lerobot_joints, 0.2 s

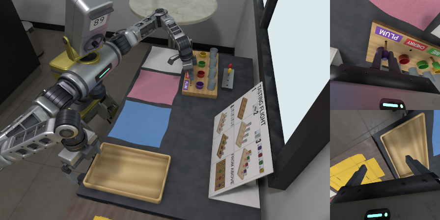R joints 146 84 -115 116 -70 115 -144, 305 -381 982, 0 0 -100, 0 100 0, 110. L joints 119 74 -113 122 83 -84 70, 410 334 871, 27 11 -96, -39 92 0, 19. Torso joints 272. Base. Camera 697 -627 1665, -28 62 -73, 90 43 1
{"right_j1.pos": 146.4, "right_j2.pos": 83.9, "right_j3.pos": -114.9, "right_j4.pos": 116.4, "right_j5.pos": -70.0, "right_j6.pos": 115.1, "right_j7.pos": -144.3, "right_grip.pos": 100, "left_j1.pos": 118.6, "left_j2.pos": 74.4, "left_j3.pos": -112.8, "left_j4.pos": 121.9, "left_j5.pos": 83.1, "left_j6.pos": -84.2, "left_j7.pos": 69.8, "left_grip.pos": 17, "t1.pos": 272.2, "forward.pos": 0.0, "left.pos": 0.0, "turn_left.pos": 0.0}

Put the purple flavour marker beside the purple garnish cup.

{"right_j1.pos": 146.4, "right_j2.pos": 83.9, "right_j3.pos": -114.9, "right_j4.pos": 116.4, "right_j5.pos": -70.0, "right_j6.pos": 115.1, "right_j7.pos": -144.3, "right_grip.pos": 100, "left_j1.pos": 118.3, "left_j2.pos": 74.4, "left_j3.pos": -112.9, "left_j4.pos": 122.0, "left_j5.pos": 82.7, "left_j6.pos": -83.9, "left_j7.pos": 70.0, "left_grip.pos": 0, "t1.pos": 272.2, "forward.pos": 0.0, "left.pos": 0.1, "turn_left.pos": 0.0}
